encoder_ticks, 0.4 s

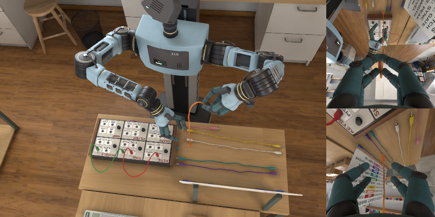R joints 112 20 -99 102 100 -43 -75, 457 129 194, 24 62 -75, -93 36 0, 46, tips 19 -31 131, 19 31 131, -19 31 132, -19 -31 131. L joints 138 51 -97 64 -35 106 44, 448 249 463, 8 -66 -74, 99 12 0, 0, tips 18 4 131, 19 -6 132, -19 -9 131, -19 9 131. Torso joints 646. Base. Camera 965 296 1383, -45 -19 -87, -26 96 -8
3321,2273,917,3206,3183,1554,1195,46,19,-31,131,19,31,131,-19,31,132,-19,-31,131,3618,2634,947,2780,1648,3255,2545,0,18,4,131,19,-6,132,-19,-9,131,-19,9,131,646,0,0,2048

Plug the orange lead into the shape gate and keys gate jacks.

3224,2231,909,3160,3182,1589,1063,46,18,-32,131,19,31,132,-19,31,132,-19,-32,131,3620,2631,948,2775,1649,3257,2546,0,18,-5,127,19,9,124,-19,4,125,-19,-4,125,647,0,0,2048
